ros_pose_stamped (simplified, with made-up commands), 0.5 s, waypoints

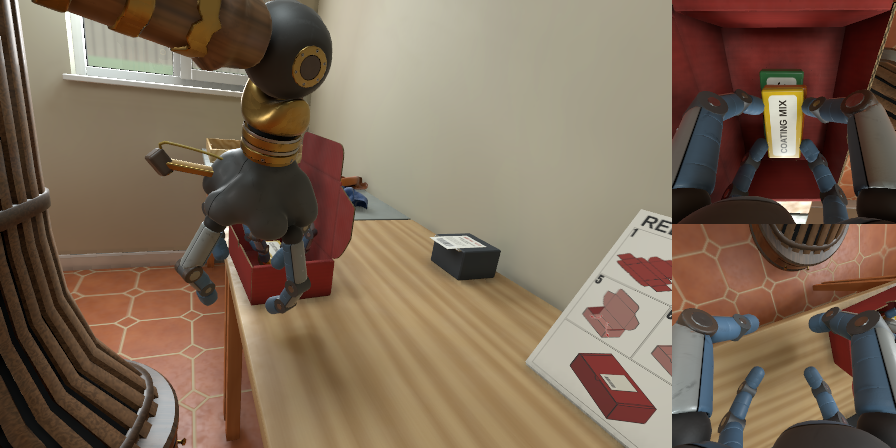R 513 -350 148, -14 31 -94, 70 70 13, 92, tips 0 -56 179, 55 0 179, 0 55 179, -55 0 179. L 539 -38 58, 0 -1 -100, -45 -89 0, 68, tips 0 43 178, 46 -1 178, 1 -44 178, -45 1 178. Base. Camera 565 -811 380, 12 94 -31, 99 -9 10
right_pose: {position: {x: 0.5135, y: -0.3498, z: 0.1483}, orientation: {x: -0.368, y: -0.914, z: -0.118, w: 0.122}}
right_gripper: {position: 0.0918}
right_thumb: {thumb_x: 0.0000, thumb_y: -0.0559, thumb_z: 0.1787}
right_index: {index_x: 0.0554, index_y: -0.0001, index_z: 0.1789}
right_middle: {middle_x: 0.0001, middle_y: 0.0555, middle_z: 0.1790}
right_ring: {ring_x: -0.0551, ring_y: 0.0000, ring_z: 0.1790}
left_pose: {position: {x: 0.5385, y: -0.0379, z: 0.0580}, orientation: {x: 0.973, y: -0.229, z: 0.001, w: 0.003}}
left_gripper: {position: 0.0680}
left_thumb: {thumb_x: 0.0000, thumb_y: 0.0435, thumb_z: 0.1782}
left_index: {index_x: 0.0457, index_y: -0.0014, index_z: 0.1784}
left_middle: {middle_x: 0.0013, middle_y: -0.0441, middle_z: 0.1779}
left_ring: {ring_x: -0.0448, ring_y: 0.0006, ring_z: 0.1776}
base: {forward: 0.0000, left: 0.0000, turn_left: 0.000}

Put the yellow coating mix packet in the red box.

right_pose: {position: {x: 0.5135, y: -0.3496, z: 0.1483}, orientation: {x: -0.368, y: -0.914, z: -0.118, w: 0.122}}
right_gripper: {position: 0.0917}
right_thumb: {thumb_x: 0.0000, thumb_y: -0.0560, thumb_z: 0.1787}
right_index: {index_x: 0.0551, index_y: 0.0007, index_z: 0.1788}
right_middle: {middle_x: 0.0000, middle_y: 0.0555, middle_z: 0.1790}
right_ring: {ring_x: -0.0550, ring_y: 0.0001, ring_z: 0.1791}
left_pose: {position: {x: 0.5387, y: -0.0379, z: 0.0585}, orientation: {x: 0.973, y: -0.229, z: 0.001, w: 0.003}}
left_gripper: {position: 0.0769}
left_thumb: {thumb_x: 0.0000, thumb_y: 0.0488, thumb_z: 0.1785}
left_index: {index_x: 0.0506, index_y: -0.0012, index_z: 0.1788}
left_middle: {middle_x: 0.0011, middle_y: -0.0496, middle_z: 0.1782}
left_ring: {ring_x: -0.0499, ring_y: 0.0005, ring_z: 0.1778}
